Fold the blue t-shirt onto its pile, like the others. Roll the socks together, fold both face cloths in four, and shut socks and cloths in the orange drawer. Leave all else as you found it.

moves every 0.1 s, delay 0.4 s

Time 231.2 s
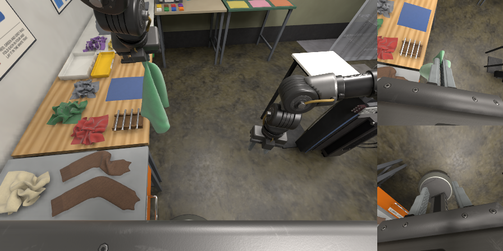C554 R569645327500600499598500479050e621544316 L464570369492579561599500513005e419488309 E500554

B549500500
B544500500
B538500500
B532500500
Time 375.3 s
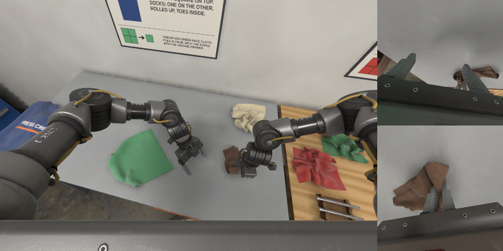C554 R559679318500599510496510401011e611575318 L510671320538586467566499575099e431583326 E500554

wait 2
R502500496499500499500
R503499491498499499500e499497502
R503499488
R502499487499499500500
R503499485498499500500
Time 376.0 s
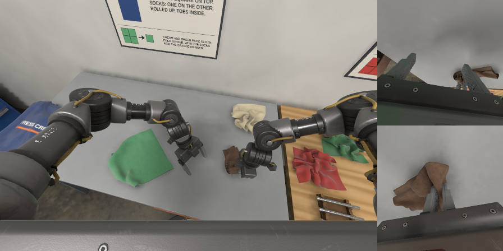C554 R559679318500599511496511401011e612575318 L510671320538586467566499575099e431583326 E500554

R503499485498498500500
R503498484498498500500
R503498485
R503498488498499500500
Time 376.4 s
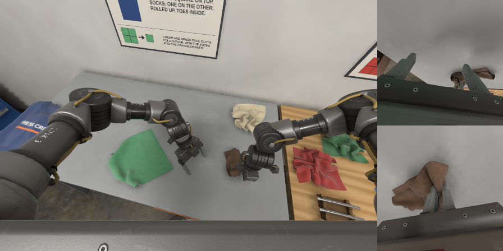C554 R560678314500600509497509400011e612575317 L510671320538586467566499575099e431583325 E500554

R502497492498498500500
R500493496496497500500
R499489500493496499500
R498487503492495499500
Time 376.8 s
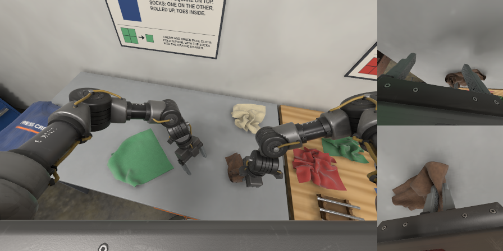C554 R562677307500600507499507400011e614575316 L510671320538586467566499575099e431583325 E500554

R498487505491495500500
R498488506491495500500
R498490507491495499500
R498493508491495499500e486489510
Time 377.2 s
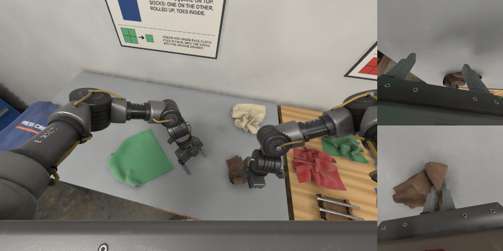C554 R562675305500600502503502400011e613573317 L510671320538586467566499575099e430583326 E500554

R497494510491495499500
R497495511491495499500
R497496511491494498500
R497499510491494498500
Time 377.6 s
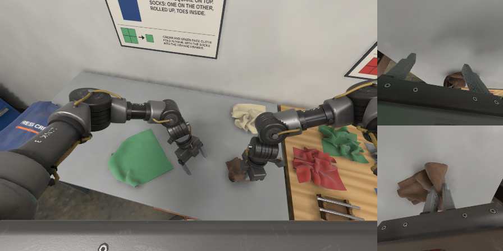C554 R561669308502599488511487401011e611567320 L510671320538586467566499575099e430583326 E500554

R498500511491495498500
R498501511491495498500
R497503511491494497500
R497504511491494497500
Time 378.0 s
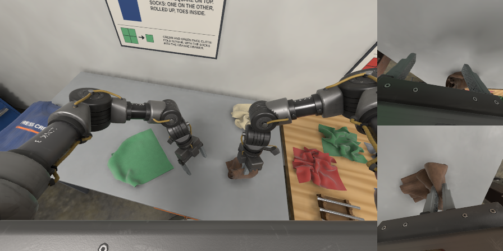C554 R560667312506596474518474405010e605564324 L510671320538586467566499575099e431583325 E500554

R497505510492495498500
R498503506495497499500
hold
hold
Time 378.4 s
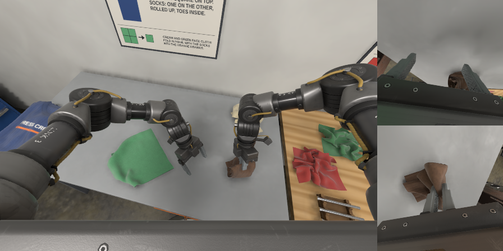C554 R559667317510592463524462411010e595565328 L510671320538586467566499575099e430583325 E500554

hold
R500500500
hold
R499501502498499499500
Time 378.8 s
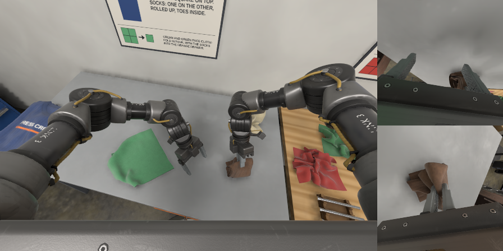C554 R558669320515588455528453416010e588566330 L510671320538586467566499575099e431583325 E500554

R499502504496498499500
R498502506495498498500
R498502507494498498500
R498503507494498498500
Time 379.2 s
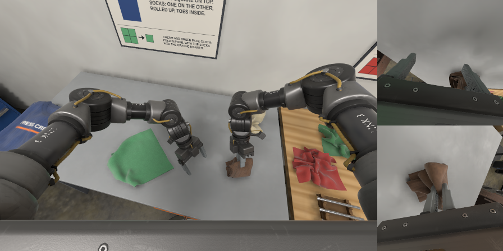C554 R558669320515588456528453416010e587566330 L510671320538586467566499575099e431583325 E500554

R498503507495497498500
R498503507496497499500
R498503506497498499500
R498504505497499499500
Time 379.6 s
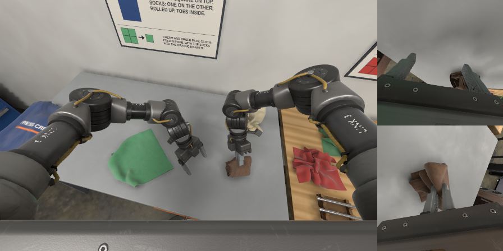C554 R557670323519584450529446421010e579568331 L510671320538586467566499575099e431583325 E500554

R498504506498498499500
R499504506498498499500
R499504505498498499500
R499503504
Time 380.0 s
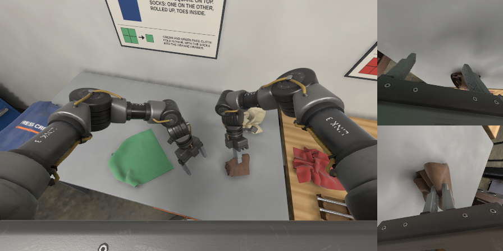C554 R557671326522581445530441425010e570571331 L510671320538586467566499575099e431583325 E500554

R500502502499499499500
R500501500
R500500499500500500500
hold
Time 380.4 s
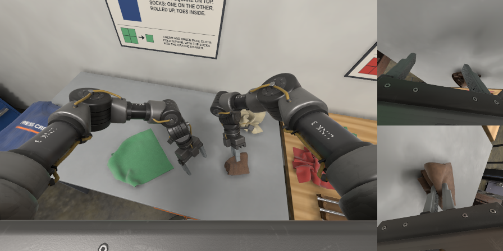C554 R556673328524578443531438428010e562574330 L510671320538586467566499575099e431583325 E500554

hold
hold
hold
R500501501500500500509
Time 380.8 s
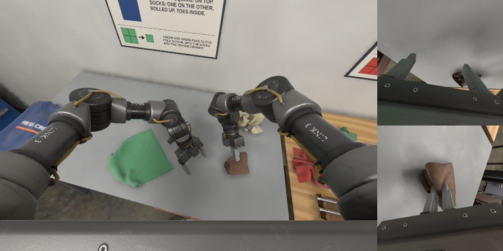C554 R556674329525578442531437429010e559575330 L510671320538586467566499575099e431583325 E500554

R499502502500500500510
R499502502499500500508
R499501502499500501507
R499500502501500501500
R499499503502500501508
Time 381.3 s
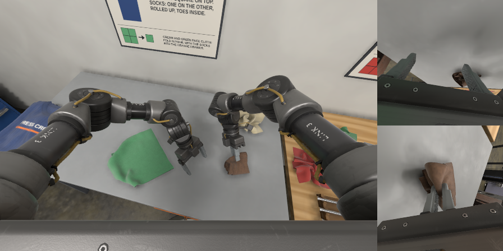C554 R556674329525578443531437428010e559576330 L510671320538586467566499575099e431583325 E500554

R499498504502500501500
R498496504503500501505
R499492503505500502500
R499488503508500503505
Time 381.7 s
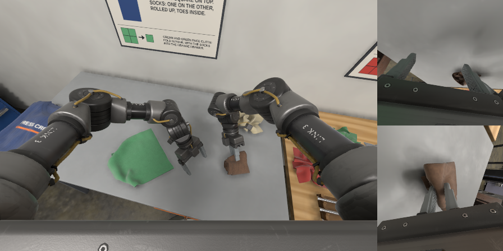C554 R555674330524578442531438429022e558576329 L510671320538586467566499575099e431583325 E500554

R499485503509500504500
R499484503510500504500
R500484501511501504500
R501486499512501505505
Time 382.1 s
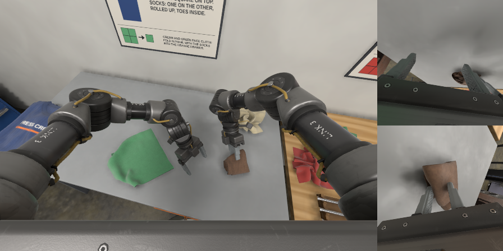C554 R554673331523581446532441426031e563573331 L510671320538586467566499575099e431583325 E500554

R503486497512501506500
R505487495512502506503
R507489496513502505500
R508491497512502505500e532488490
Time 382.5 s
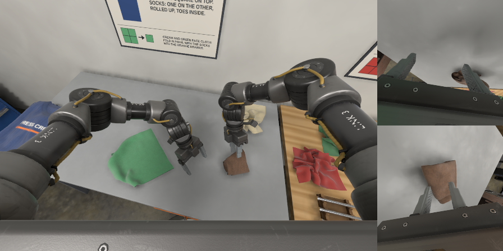C554 R554666332518590460536456417036e578563332 L510671320538586467566499575099e430583325 E500554

R508492498509502507500
R508494498506503509500
R510495498504503510500
R511496498504503510500
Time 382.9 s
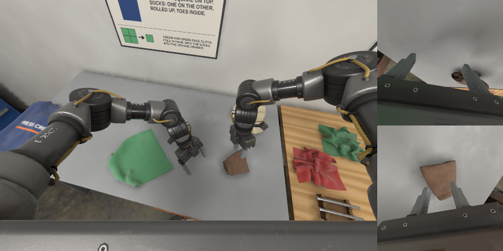C554 R556661331510596475536473411044e596557329 L510671320538586467566499575099e431583325 E500554

R512497498505503510500
R512498498504503509500
R507499499502502506500
R502500500501500502500
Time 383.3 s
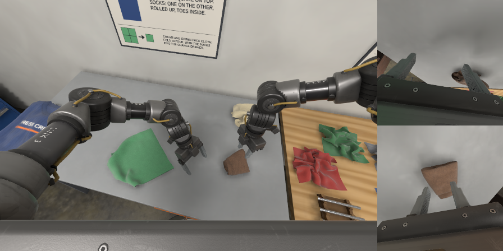C554 R560657330496599488535490407044e611554322 L510670320538586467566499575099e431582325 E500554

hold
hold
B500500501
R500499499 B500500510
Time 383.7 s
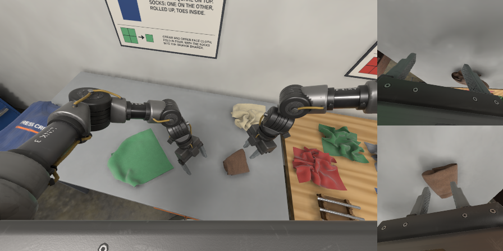C554 R564656330484599494532499405044e624555314 L510670320538586467566499575099e430582326 E500554

B500500526
B500500543
R497500501 L497500501 B500500556
R496500501 B500500563
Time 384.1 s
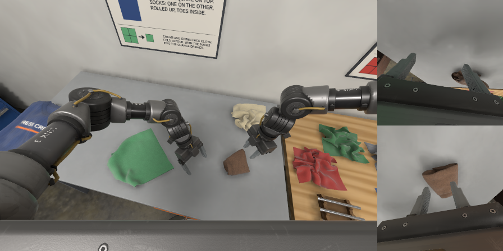C554 R565656330483598494532500405044e624555313 L510670320538586467566499575099e431582325 E500554

L498500500 B500500563
B500500558
B500500546
B500500531
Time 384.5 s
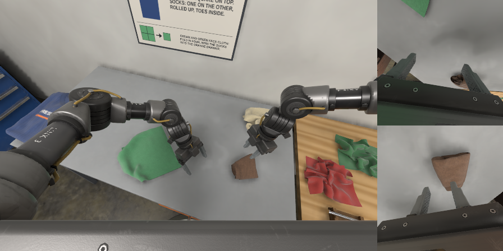C554 R564656330483598495532500405044e624555314 L510670320538587467566499575099e430582326 E500554

R502500500
R503500499 L502500499
hold
hold
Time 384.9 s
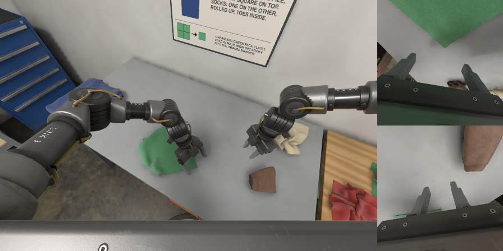C554 R564656330484598494532500405044e624555314 L510670320538586467566499575099e431582325 E500554

hold
hold
R489500509502493499500 L499499502502502501494
R480500517505487499500 L499499505505505503487
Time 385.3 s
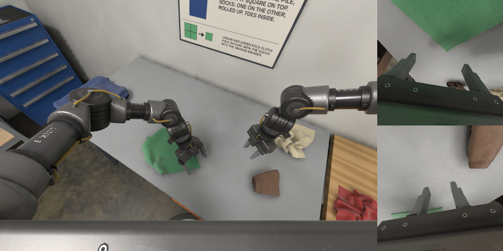C554 R565656330484598494532500405044e624555313 L510670320538586467566499575099e431582325 E500554

R476501521506485499500 L499499506506506503500
R476501520506485499497 L498499505505506503491
R475501520506485499500 L499498504505506503500
R475501520507484499500 L499498504506506504494
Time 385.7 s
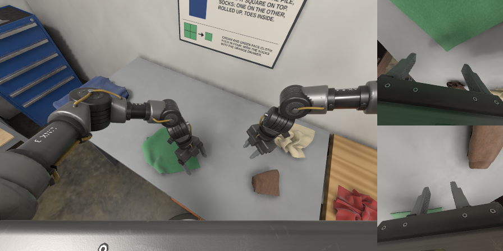C554 R564656330484599495533500406044e622555315 L510670320538587467566499575099e431582326 E500554

R475502520506484499500 L499499503506506504500
R475502520506485499500 L499499504505505503493
R474502520506485499500e470498513 L499499504505505503500
R474502520506485499500 L499500503506506503493
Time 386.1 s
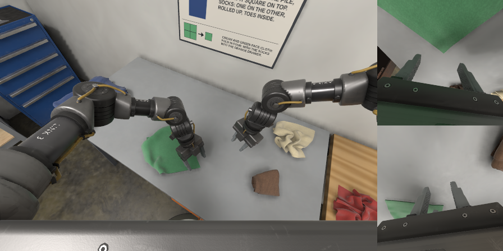C554 R554656339486599499554507416044e611555322 L509670322531591471573497568080e435578327 E500554

R474502521507485499500 L499500502506506503500
R474503520507485498500 L499500502505506504496
R474503520507485497500 L499500501505506504500
R473504521507484497497 L499500500504506504496
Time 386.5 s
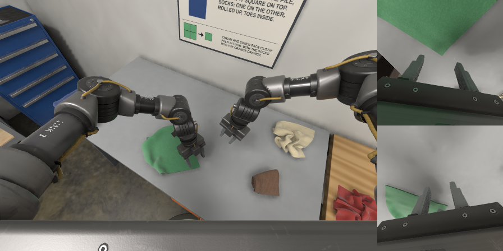C554 R541658349487599506575514435041e599555328 L509669324523595477579495561067e439575328 E500554

R472505522507484497500 L499500500504507505500
R472505521508485497500 L499500500504507505496
R473506521508485497500 L500500500504507505500
R472508521508485497500 L500500500504507505496
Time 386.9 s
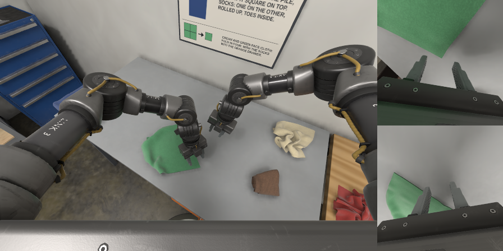C554 R529659358488598512588517455041e586556332 L508669325516597484585495553056e444573329 E500554

R472509521508485497500 L500501500504507504500
R471509522508485497500e470513498 L500501500504507504496
R471509522508484497500e469514497 L500500500504507505500
R473510519508485497500e473516495 L500500500503506505500
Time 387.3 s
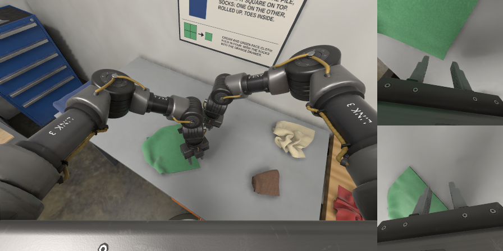C554 R517661367488597520597516480038e572558333 L508670325508599488590498543048e450570328 E500554

R483505512505491498500 L501500499502504503500e514492498
R495502504 Le511487500
R499500502501500500497 L501500499500501500496e509486500
R489505508503495499500e490511496 L501500499501503501500e511490498
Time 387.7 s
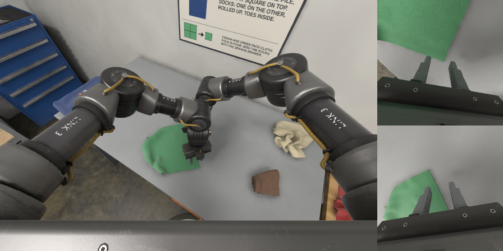C554 R504666376487595528599512505038e557563333 L508670325500600493594503533040e457568328 E500554

R478509516506489498500e479520492 L501501500503505503500
R482508512505491498500e483516493 L500501500502504503500
R493502504502496499500
hold
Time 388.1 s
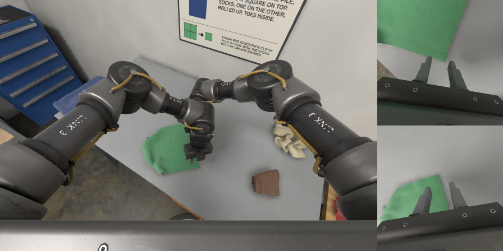C554 R499667380486594531599510513038e552566331 L508670325497600495595505530036e461564327 E500554

hold
hold
hold
hold
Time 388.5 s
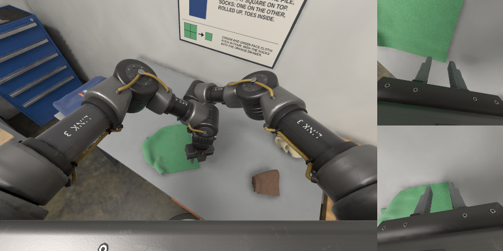C554 R493670384485593535597507525035e546571329 L509670325493600498597507525036e466563326 E500554

hold
R500500500
L499500499
hold
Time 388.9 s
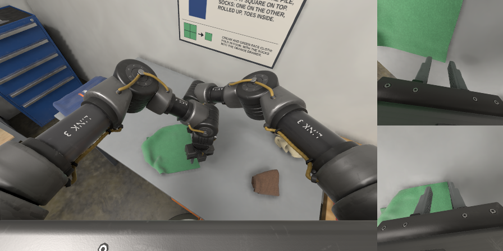C554 R493670384484592535597507525035e546571329 L508670325493600498597507525036e465563326 E500554

hold
hold
R500506499 L501506500
R501512499 L501513500e505505497
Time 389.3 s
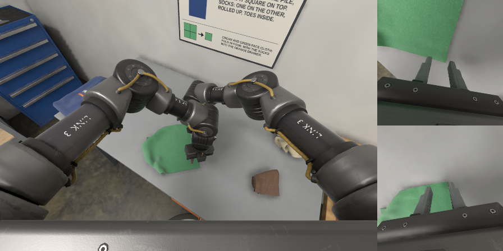C554 R493670384484592535597507525035e546571329 L508670325493600498597507525036e465563326 E500554

R502515499 L501515500501500500500e510503496
R502514499 L502514501e512501495
R501514499e499516494 L502514500e511502495
R501513499 L501514500e510502495
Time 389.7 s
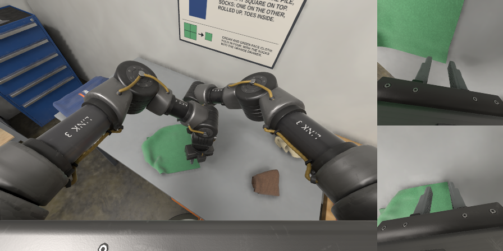C554 R493671384484592535597507525035e546572329 L508671325493600498597507525036e465564326 E500554

R502509499 L500509500e506501497
R500503500
hold
hold
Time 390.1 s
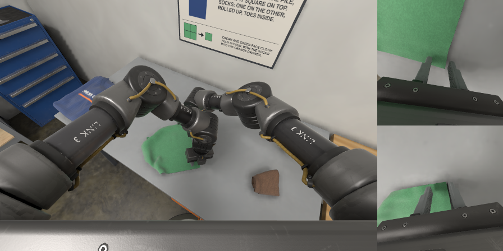C554 R494678383484593534597507525035e544578327 L509679325493600498597507525036e470565324 E500554

hold
hold
hold
R501499500
hold
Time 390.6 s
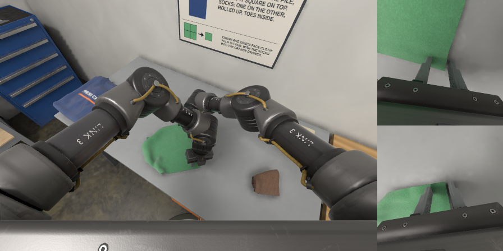C554 R494680383484592535597507525035e544580326 L509680325493600499597507525036e472565323 E500554

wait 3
R499501500 L500501499
R499502501 L500502499
R499503501 L500503500
L500503500
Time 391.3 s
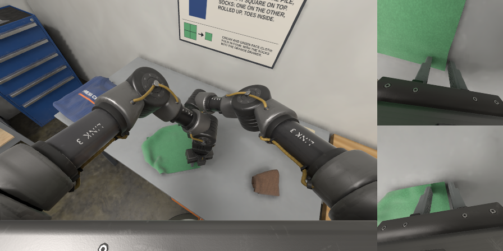C554 R494679383484592535597507525035e544580326 L509680325493600499597507525036e472565323 E500554

R500502501
L500502500
hold
hold
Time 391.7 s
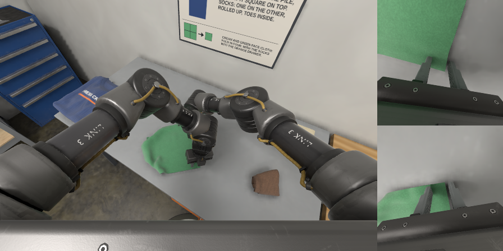C554 R494680384484593535597507525035e543581325 L509681325493600499597507525036e472566323 E500554

hold
R499501500500500500495 L500501499500500500495
R498501500 L499501499
R498502500500500500491 L498502499500500499492
R498502500 L497502499
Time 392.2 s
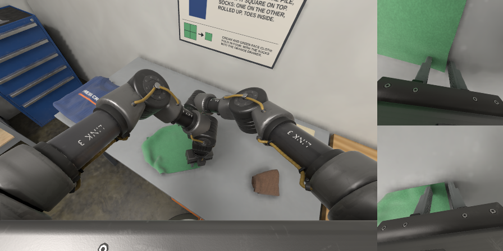C554 R494681384484592535597507525035e543581325 L509682325493600499597507525036e472566323 E500554

R497503500500500500495 L497502500500500500495
R497503499 L497502500
R496503498500500500494 L497502500500500500496
R495503498 L497502500
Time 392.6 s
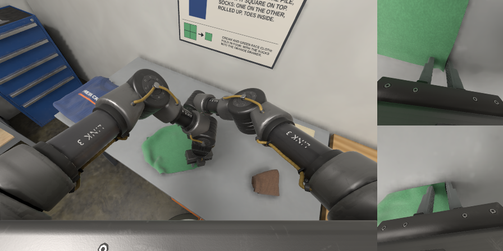C554 R493681384484592535597507525026e542582325 L508682325493600499597507525026e472566323 E500554

R495503498499500500494 L497502501500499499495
R494504497 L497501501
R494504497500499500493 L497502501500500500494
R493504496500499500494 L497501501500500500494
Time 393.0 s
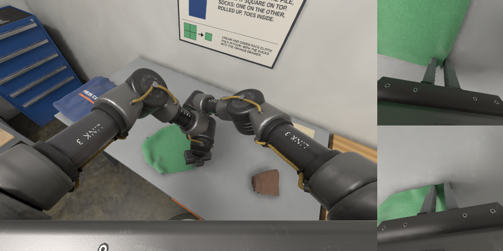C554 R492681385484592535597507525018e541582324 L507682324493600499597507525017e471566324 E500554

R493505495 L498501501
L499501502
L500500503
R496506495
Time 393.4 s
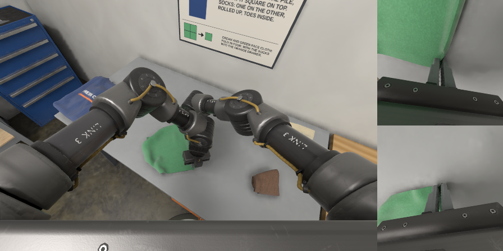C554 R492681385484592536597507525005e540582324 L506682324493600499597507525005e470566324 E500554

R496507495 L502499504
hold
hold
R495507493498499500495
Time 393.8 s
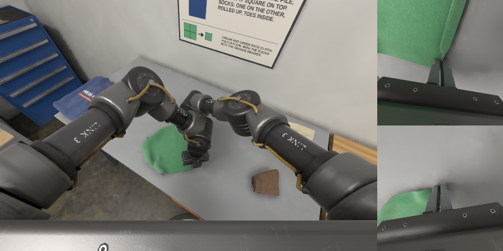C554 R490681385484592536597507525004e538582323 L504682323493600498597508525005e469566325 E500554

hold
R499500500500500500500 L500500500500500500500
hold
hold
hold
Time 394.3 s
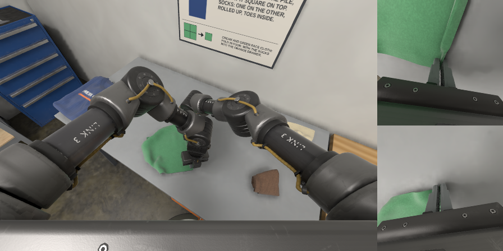C554 R491681386485592536597507524004e537583323 L504682323492600498597508525005e468566325 E500554

hold
R503500500499504500500 L496500499500504500500e493502502
R507499500498508500500 L491498498500508500500e487503504
R509497500498509500500 L488496498500509500500e483502505
R510495498498509499500 L489494498500509499500e481501506
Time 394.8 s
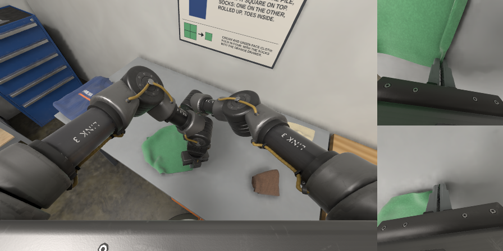C554 R491680386485592536597507524003e538582323 L504681323492600498596508525004e468566325 E500554

R510494497498509499500 L488493498500510499500e481501506
R510493496498509500500 L488492498500510500500e481501505
R509491495497511500500 L487491498500511500500e479499505
R510490494497513500500 L486490498500513500500e478498505
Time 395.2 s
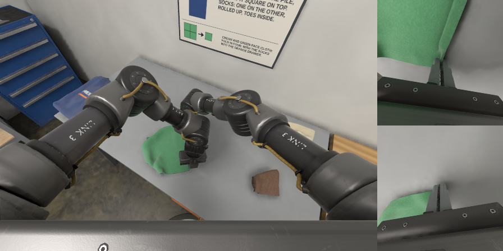C554 R493680385488593535599507515003e539582323 L501680322492600499598508516004e464566326 E500554

R511487493497513500500 L484487499500513500500e477497505
R511485493496513500500 L484486499499513500500e476495505
R512483493496514500500 L484484500499514499500e479490505
R512483492496514500500 L483483500500514499500e480485505
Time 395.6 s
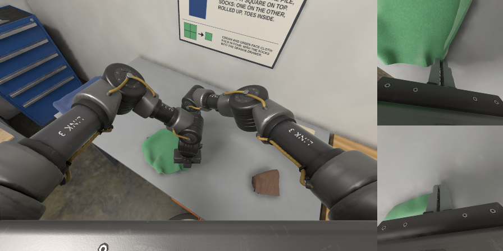C554 R498677384493594533600507500003e542579325 L496677321493600500600507500004e455566328 E500554

R513482492496513500500 L483482500500513500500
R512482491496513500500 L483482499500513500500
R511482490496514500500 L483482500500513500500
R510482489497514501500 L484482500499514500500
